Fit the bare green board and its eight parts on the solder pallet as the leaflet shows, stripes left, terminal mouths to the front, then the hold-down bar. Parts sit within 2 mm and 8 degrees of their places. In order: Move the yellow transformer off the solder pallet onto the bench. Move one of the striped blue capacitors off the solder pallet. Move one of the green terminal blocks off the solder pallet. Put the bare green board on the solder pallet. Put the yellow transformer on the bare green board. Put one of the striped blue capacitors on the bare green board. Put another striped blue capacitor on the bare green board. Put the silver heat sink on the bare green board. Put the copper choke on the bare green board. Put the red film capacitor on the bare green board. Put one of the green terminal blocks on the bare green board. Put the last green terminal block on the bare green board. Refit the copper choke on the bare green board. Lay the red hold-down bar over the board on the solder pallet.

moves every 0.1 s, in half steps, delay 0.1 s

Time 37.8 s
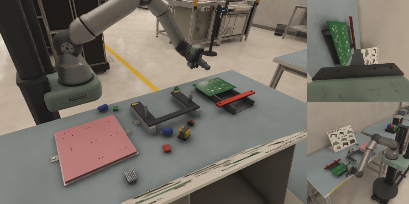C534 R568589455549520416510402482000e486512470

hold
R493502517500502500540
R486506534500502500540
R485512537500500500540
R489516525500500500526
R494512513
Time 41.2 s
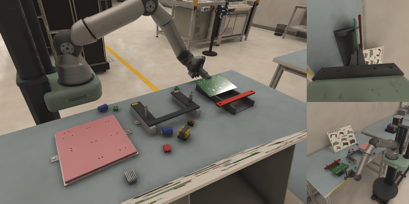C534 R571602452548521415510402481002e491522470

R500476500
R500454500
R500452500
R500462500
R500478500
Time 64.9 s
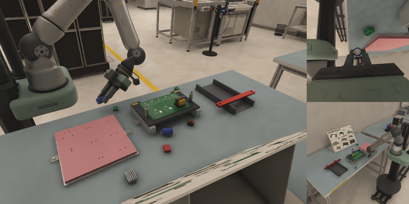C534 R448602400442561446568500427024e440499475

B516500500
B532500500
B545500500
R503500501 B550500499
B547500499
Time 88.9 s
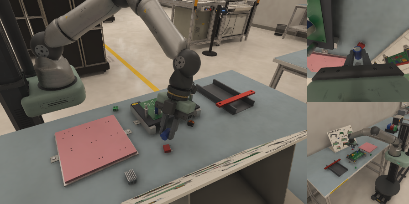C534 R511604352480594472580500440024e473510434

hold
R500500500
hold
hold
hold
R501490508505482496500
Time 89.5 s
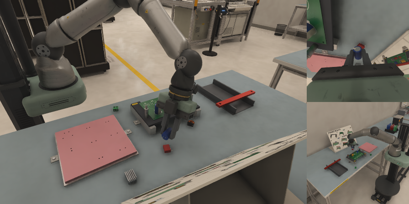C534 R512604353479594472580500440024e473510434

R503480516511464494500
R503474522516448492500
R504476526521436493500
R503478528523432494500
R503480528524432496500
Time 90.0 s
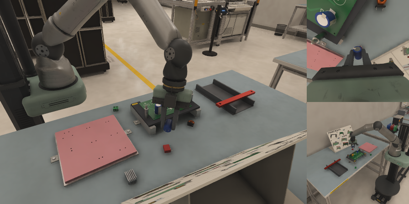C534 R513598358496598480598500480024e464498430

R501482529523432501500
R499484528525432504500
R499486528523432507500
R496488527522430510500
R494488525521430512500
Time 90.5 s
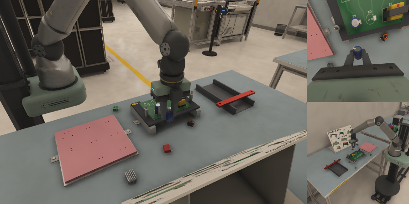C534 R512594366499600501590500544024e455490418

R495488523520432515500
R493488523516432518500
R492490521513430521500
R492492520511430522500
R491492518509432522500
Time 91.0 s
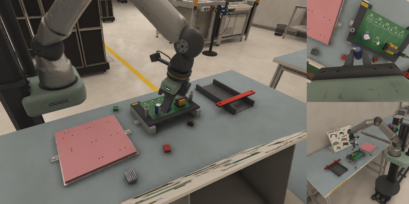C534 R511591372478597510543501590024e456492413

R490490516506432523500
R494492513502432525500
R496492512497432524500
R496494512495432523500
R496494512492432521500
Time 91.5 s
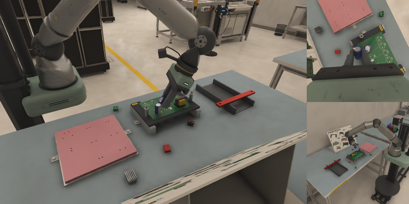C534 R509588376456589490479500598024e461496417

R497494509490432522500
R501494508485430520500
R503496508485430518500
R503496509482432516500
R505498509479432513500
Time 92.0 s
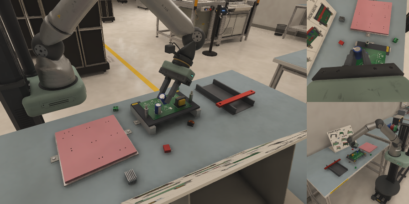C534 R508587379459577451423500564024e460493428

R509498510478430509500
R509500510479432507500
R510502511477432506500
R513504513475432502500
R513506515476430497500
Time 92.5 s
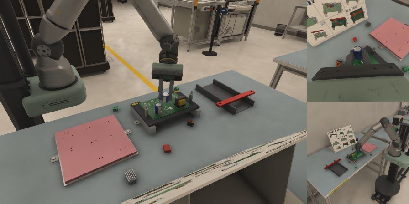C534 R511587381497561421400500503024e453486440

R514508516477432495500
R514512518479436492500
R513516519480440492500
R512522517484442490500
R512526517486444490500
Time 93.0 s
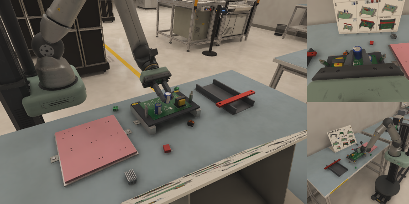C534 R514591386549543424416500446024e448485450

R510530518489454491500
R509526514493468492500
R506518506496482495500
R503508501
hold
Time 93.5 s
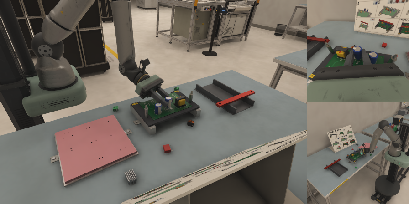C534 R516597389573534441437500423024e456491446

hold
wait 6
R499504498
R499508498
R499510498
R500510500
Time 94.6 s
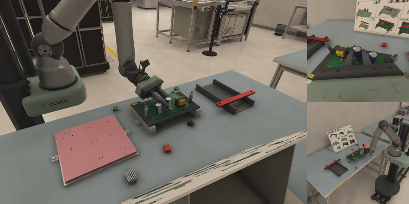C534 R516598389573534440437500423024e457492446

R500508500502502499500
R500508500
R500510500
R500510500
hold
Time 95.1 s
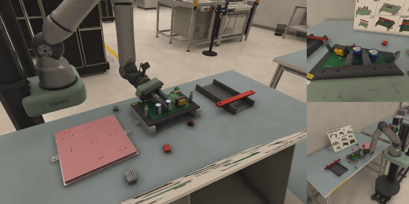C534 R516601389572535440436501423024e460494446

R500500500500500500500
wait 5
R500500500501500502510
R500500500501500502507
hold
hold
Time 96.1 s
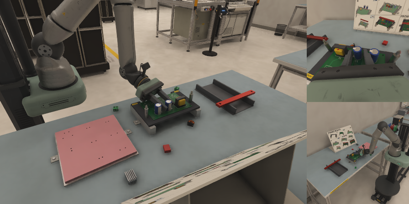C534 R516601389572535440436500423031e459493446

hold
R500486500
R500464500
R494452487501508502500
R488456470503524503500
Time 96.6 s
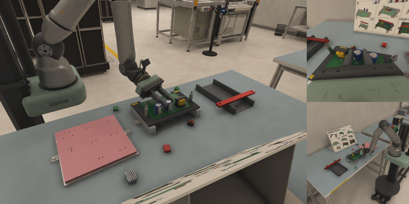C534 R516596389571535439435500424031e456490446

R480470452506542506500
R472484440511558509500
R469494439515566508500
R468498441515568508500
R467502446516568505500
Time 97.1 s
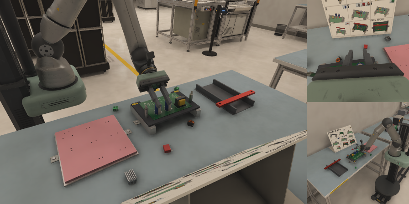C534 R509590374534545418408501462031e450485448

R468504447518568503511
R467506450517568501500
R467506452517568501500
R469506456518568498500
R470508459517568494500
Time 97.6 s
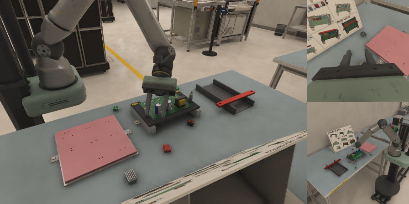C534 R501591360480559422403501525042e457490439

R472508461515568493500
R475508462514568491500
R477510461513568487500
R477508463510568486500
R480510465510568486500
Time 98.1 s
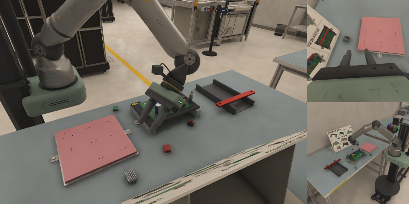C534 R494593350445571456438501579042e464499421

R482510464508566485500
R484510463506566485500
R484510465503566484500
R486512465501568483500
R488512464501566483500
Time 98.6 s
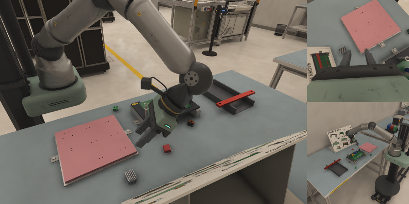C534 R489595340442581498498501600042e466508401

R492514463498566482500
R492514463494568483500
R493514465493566485500
R494516462491566486500
R494516464489562487500
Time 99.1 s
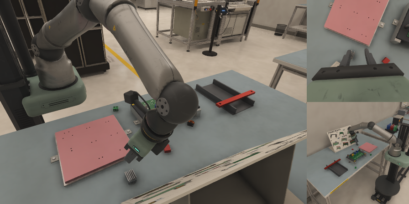C534 R487599330463590525558501582042e461514386

R494518468490556489500
R497516478493544492500
R497514484494530496500
R499508492495518497500
hold
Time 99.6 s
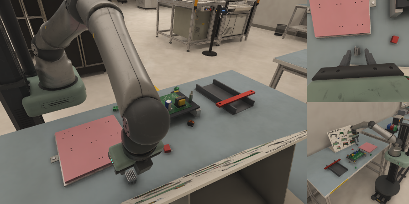C534 R486603323482594530586500551042e456514380

R500500500
hold
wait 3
R499516496500502500500
R496530495500504500500
R497536497
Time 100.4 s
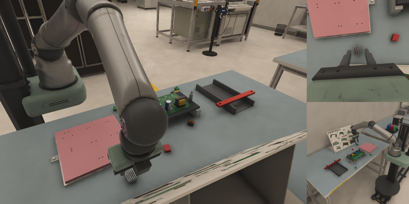C534 R486605323483594530587500549042e456515379

R500534500
R500530500
R499524498
hold
R500502500
